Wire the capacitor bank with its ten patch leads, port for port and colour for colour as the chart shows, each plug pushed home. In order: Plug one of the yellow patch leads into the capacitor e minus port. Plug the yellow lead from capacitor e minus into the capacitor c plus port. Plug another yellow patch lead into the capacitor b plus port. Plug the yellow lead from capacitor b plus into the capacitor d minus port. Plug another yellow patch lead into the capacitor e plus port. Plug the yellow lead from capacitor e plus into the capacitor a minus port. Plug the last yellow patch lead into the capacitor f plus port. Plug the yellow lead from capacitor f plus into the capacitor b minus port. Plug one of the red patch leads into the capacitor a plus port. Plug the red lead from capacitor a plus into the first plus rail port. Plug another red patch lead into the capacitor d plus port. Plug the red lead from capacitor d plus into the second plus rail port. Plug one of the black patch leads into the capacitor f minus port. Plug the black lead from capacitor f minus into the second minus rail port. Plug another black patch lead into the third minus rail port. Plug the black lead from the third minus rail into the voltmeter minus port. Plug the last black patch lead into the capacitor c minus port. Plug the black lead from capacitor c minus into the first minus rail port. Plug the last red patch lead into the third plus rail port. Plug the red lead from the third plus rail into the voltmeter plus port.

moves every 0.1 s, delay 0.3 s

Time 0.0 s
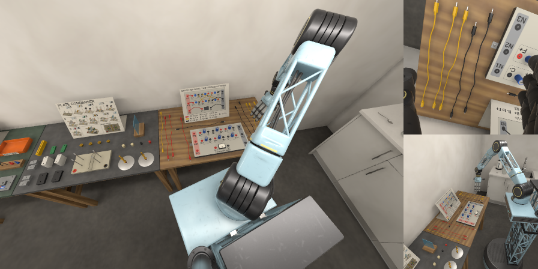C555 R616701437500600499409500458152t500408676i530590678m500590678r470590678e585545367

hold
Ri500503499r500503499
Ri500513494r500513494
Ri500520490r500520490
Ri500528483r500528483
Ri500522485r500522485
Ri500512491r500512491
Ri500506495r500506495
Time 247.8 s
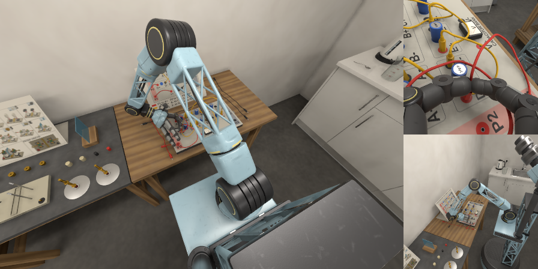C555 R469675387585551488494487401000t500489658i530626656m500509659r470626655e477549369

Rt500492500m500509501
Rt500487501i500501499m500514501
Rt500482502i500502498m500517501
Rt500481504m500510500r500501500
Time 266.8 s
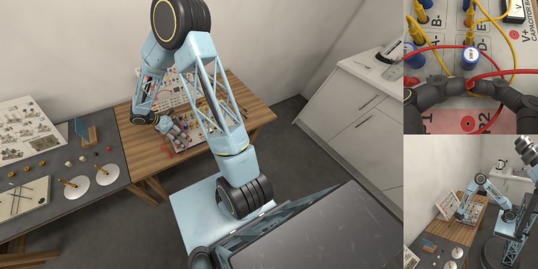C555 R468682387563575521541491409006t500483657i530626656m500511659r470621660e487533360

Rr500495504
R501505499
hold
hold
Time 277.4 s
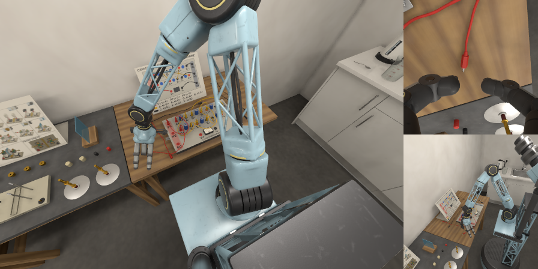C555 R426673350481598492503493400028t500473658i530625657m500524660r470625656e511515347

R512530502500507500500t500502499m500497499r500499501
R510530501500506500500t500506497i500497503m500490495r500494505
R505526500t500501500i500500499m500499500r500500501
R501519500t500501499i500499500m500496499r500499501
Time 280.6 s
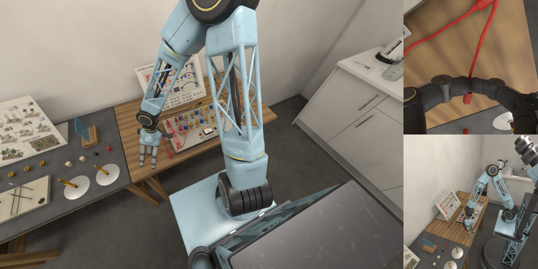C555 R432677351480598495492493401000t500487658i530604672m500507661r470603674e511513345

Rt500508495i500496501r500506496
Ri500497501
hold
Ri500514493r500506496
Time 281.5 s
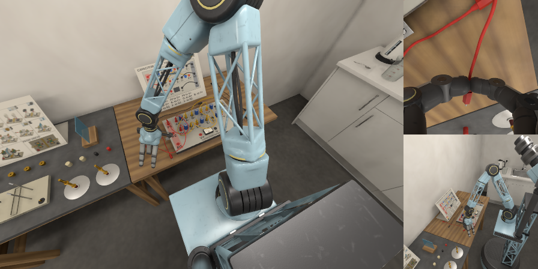C555 R432677351480598494492493401000t500487659i530607670m500507661r470603673e512514345

Ri500509493r500506496
Rm500486491
Rr500506496
Ri500502498r500506496
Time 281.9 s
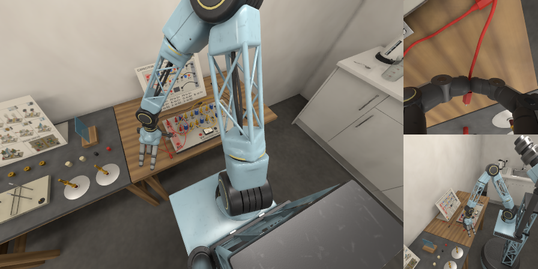C555 R432677351480598494492493401000t500487659i530622660m500507661r470605672e512514345

Rr500506496
Rr500505496
Rr500505496
R502497499500499499500r500505496
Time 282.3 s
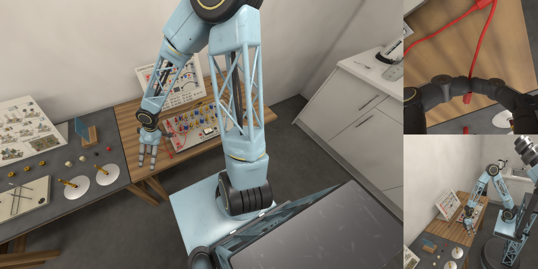C555 R432677351480598494492493401000t500487659i530625657m500507661r470610669e512514345

R504491499500496496500
R507481499500493492500r500506496e507494491
R511470499500488488500r500505496e508491486
R515459502501483483500r500505496e504486476
R519448507503478479500r500508493e498483467
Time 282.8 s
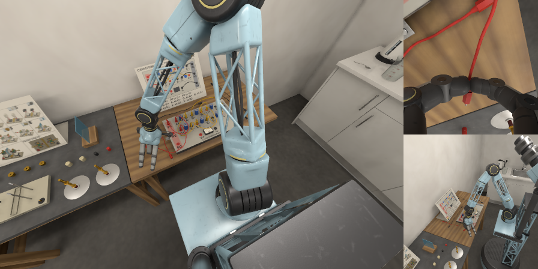C555 R433675351482598494495493400000t500487659i530626656m500507661r470614666e513513344

R520442514504475477500r500507493e497485467
R520440522506473477500e498489474
R520446532508472478500r500505495
R518454540510471479500r500505495
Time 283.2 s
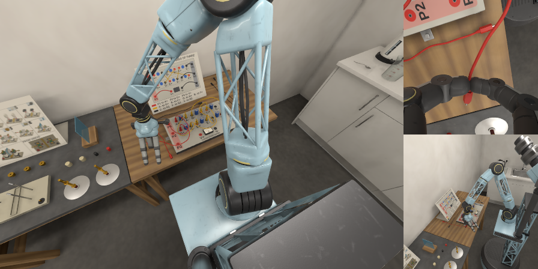C556 R440659352505600495517494402000t500487659i530626656m500507661r470621661e515507334

R516467545513472480500
R513485546515475481500r500505495
R511504543517478481500
R507524538520481481500
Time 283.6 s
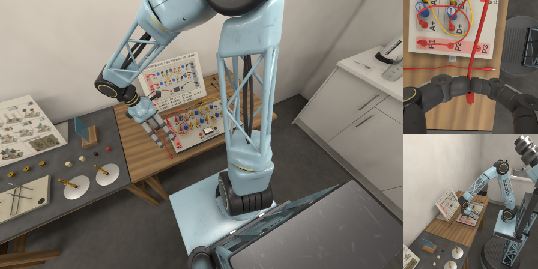C555 R449636364533594513553494415000t500487659i530626656m500507661r470621660e515503325

R503537530521485483500
R500543518519489486500
R500543510518492488500r500505495
R500543506517494489500e447542533
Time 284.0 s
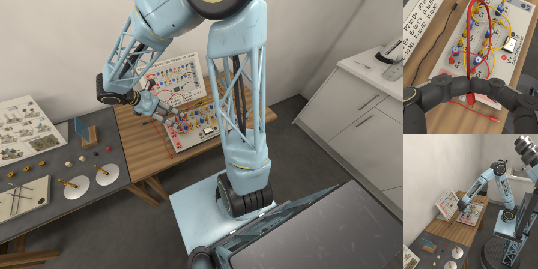C555 R454636383546577545575493435000t500487659i530626656m500507661r470622660e507507331

R499543504515495490500e446547531
R499541502514496491500r500505495e448547525
R500532500511497493500
R499523499507498496500
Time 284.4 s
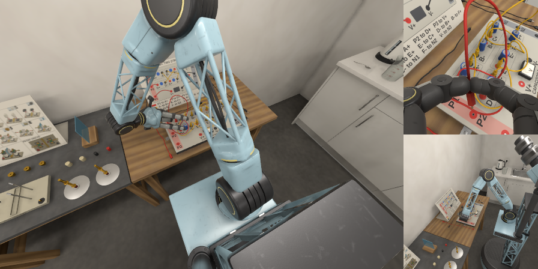C555 R455652389552554567582493443000t500487659i530626656m500507661r470622659e487522345

R500511499504499498500r500505495
hold
R500501500500500500500
Rr500505495
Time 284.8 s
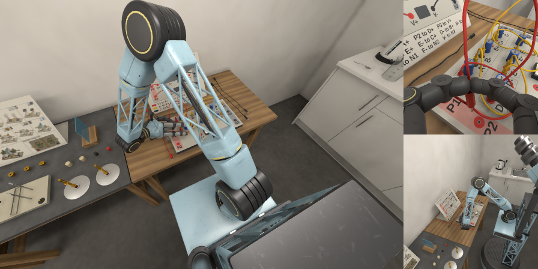C555 R454666390553537576583493445000t500487659i530626656m500507661r470622659e469539353

R501500499
R503500493501500502500r500505495
R505500489502500503500r500505495
R506502487503500504500
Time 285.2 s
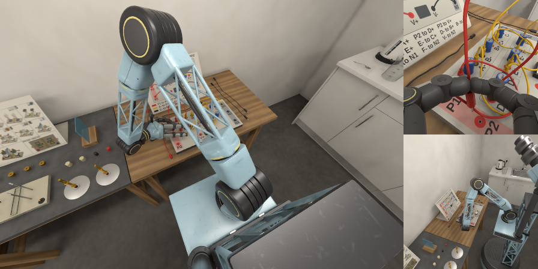C555 R454667390553536576583493445000t500487659i530626656m500507661r470623658e469539353

R506504489502500504500
R504507494
R503508499
R501506501
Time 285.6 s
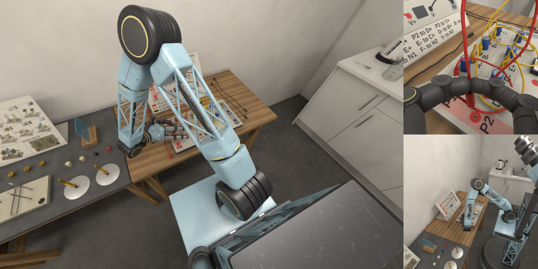C555 R456667386552536578584499445000t500487659i530626656m500507661r470625657e468538351

hold
hold
hold
hold
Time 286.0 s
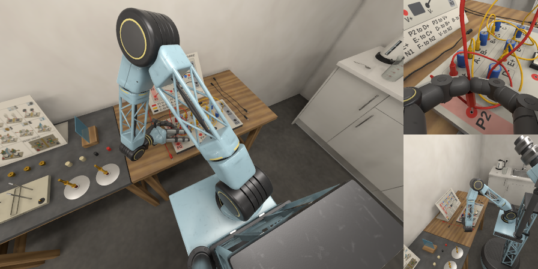C555 R457670385551537578584500445000t500487659i530626656m500507661r470625657e467540352

R503503499501500500500
R505505499
R508505502
R511502504e507500506
R511500505
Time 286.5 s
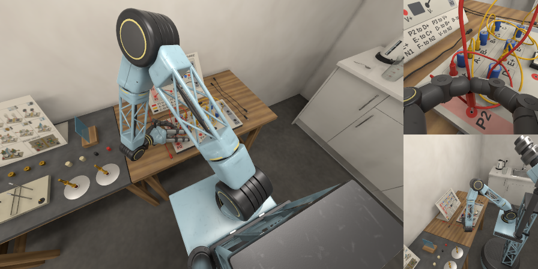C555 R458671385551536578584500445000t500487659i530626656m500507661r470625657e466541352

R508499504
R499497501
R491496497
R486496496
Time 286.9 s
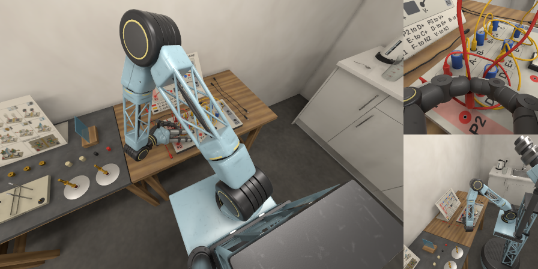C555 R461671386551536578584500445000t500487659i530626656m500507661r470625657e468540354

R487497496
R493498498
R498499499
hold
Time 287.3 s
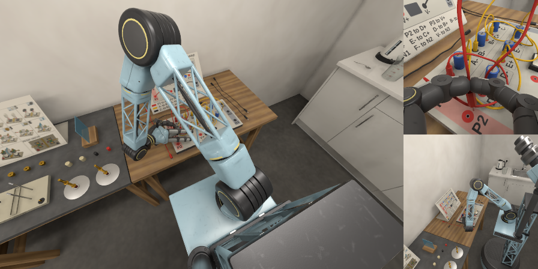C555 R459670386551536578584500445000t500487659i530626656m500507661r470625657e468540353

hold
hold
R500500500
hold
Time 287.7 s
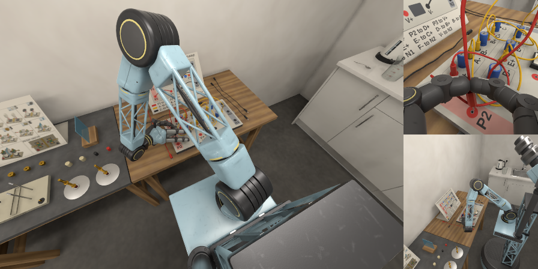C555 R457669385551536578583500445000t500487659i530626656m500507661r470625657e467540352

R499502500
R498503500
hold
hold
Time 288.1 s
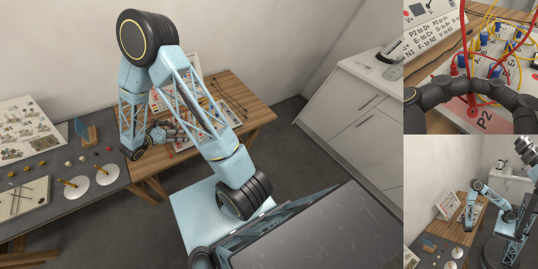C555 R457669385551536578584500445000t500487659i530626656m500507661r470625657e467540352

hold
hold
hold
R501501501
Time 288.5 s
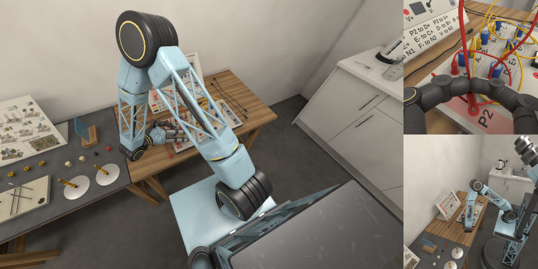C555 R456670385551536578584500445000t500487659i530626656m500507661r470625657e466541352

R501502502
R502504502
R502506501
R502507501
R501507501499500500500
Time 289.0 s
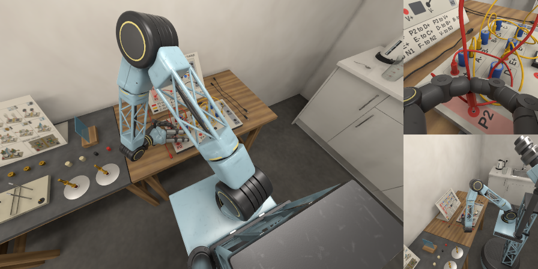C555 R456671385551536578584500445000t500487659i530626656m500507661r470625657e466541353

R501504498496500501500
R501501494494500501500
R500500491492500501500
R499501491491500502500e514491502
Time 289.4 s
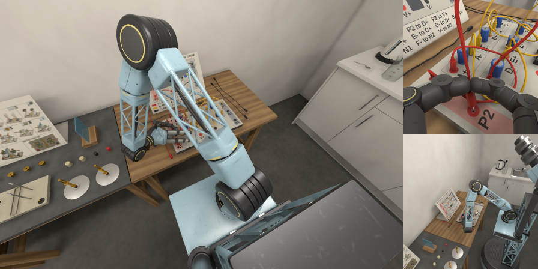C555 R457673386551537578583500445000t500487659i530626656m500507661r470625657e465543354

R499503493491500502500e513493504
R499506493492500501500e509497504
R498509494
R498511495
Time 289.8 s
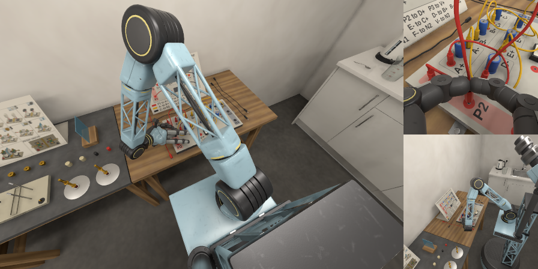C555 R457673383550546573583496445000t500487659i530626656m500507661r470625657e470539354

R500511500
R502509503499500500500
R501508502
R499508501
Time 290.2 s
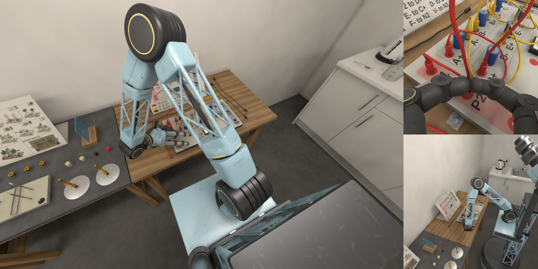C555 R456675381550549571583494445000t500487658i530626656m500507661r470625657e471539355

R500508499
R502508498
hold
R501508499
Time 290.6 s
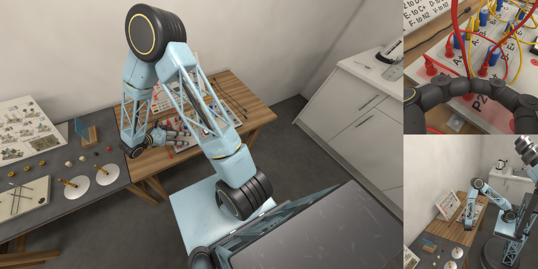C555 R456676382550550571583494445000t500487658i530626656m500508660r470625657e471539355

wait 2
R501506500t500499500i500499500m500506500r500501499
R501503500t500495500m500511499
R501501501t500490500i500501499m500516499
R502497502t500490500i500505496m500515500
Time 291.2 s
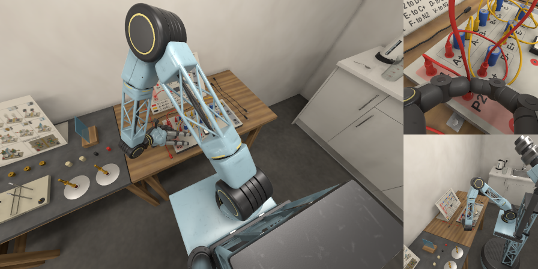C555 R456676382550550571583494445000t500487658i530625657m500508660r470625657e471539355

R501495501t500494500i500505496m500505501
R500495499t500499500i500502498m500499501
R497494496m500496501
R495492493
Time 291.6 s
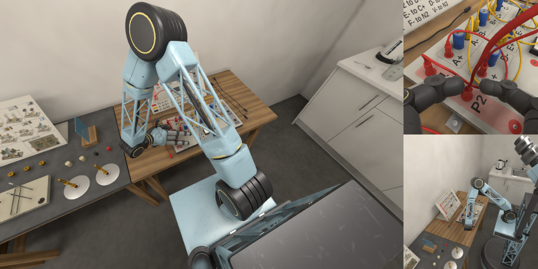C555 R457675382550550570583493445021t500478658i530624657m500523659r470624658e472538355

R491488488500501501500i500502498
R488485484499501502500
R486483486495500507500e518480490
R486482492492500514500e535471491
